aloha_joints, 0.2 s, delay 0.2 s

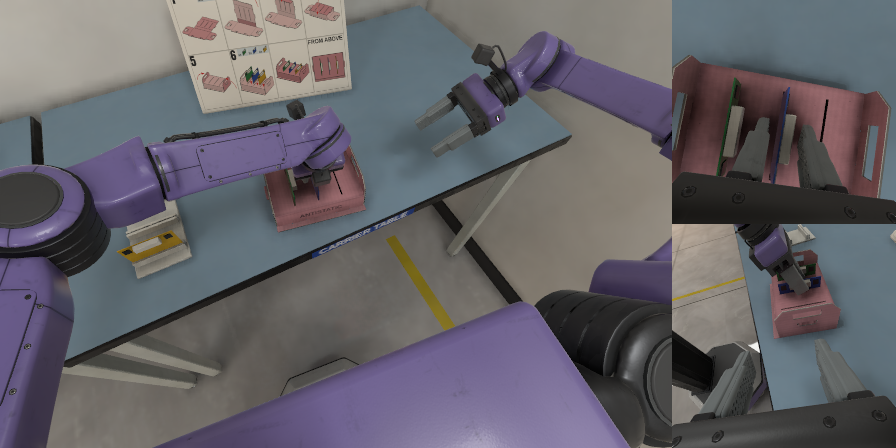R joints 117 80 51 88 125 90 -122, 480 -352 158, 4 82 -57, 100 -5 0, 64. L joints 94 -5 73 74 50 82 59, 538 -128 71, 42 -4 -91, -6 -100 1, 32. Torso joints 736. Base. Head -20 60. Camera 113 -23 614, 47 -17 -87, -34 -94 0
[1.642, -0.094, 1.282, 1.299, 0.869, 1.431, 1.032, 0.34, 2.040, 1.401, 0.889, 1.544, 2.182, 1.570, -2.122, 0.68, 0.736, 0.000, 0.000, 0.000, -0.349, 1.052]

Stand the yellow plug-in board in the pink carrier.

[1.746, -0.059, 1.335, 1.362, 0.921, 1.511, 0.987, 0.34, 2.040, 1.401, 0.889, 1.544, 2.182, 1.570, -2.122, 0.68, 0.736, 0.000, 0.000, 0.000, -0.349, 1.052]
